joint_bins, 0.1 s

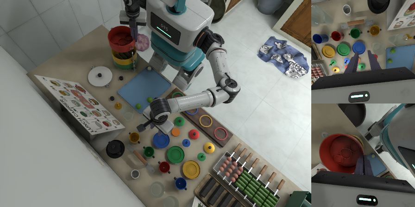R joints 132 39 -90 131 131 -89 51, 249 -122 217, 1 0 -100, -64 77 0, 3. L joints 109 45 -97 73 -79 101 29, 540 319 178, 0 0 -100, 0 -100 0, 36. Torso joints 277. Base. Camera 750 466 1045, -32 -26 -91, -69 73 4

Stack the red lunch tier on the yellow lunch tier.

127 128 128 127 129 128 128 1 128 128 128 128 128 128 128 73 128 128 128 128
